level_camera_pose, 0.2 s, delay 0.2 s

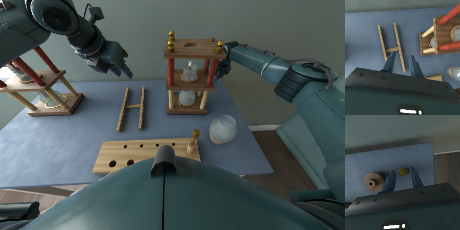R 237 398 606, -5 94 34, 99 0 15, 36. L -169 211 364, 15 86 48, 95 0 -30, 36. Base. Head -3 50. Camera 431, 0 77 64, 100 0 0
R559599402495594534599500515036 L458553341515586548595500470036 B500500500 E500500

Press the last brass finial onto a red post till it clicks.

R559601402495594534599500515036
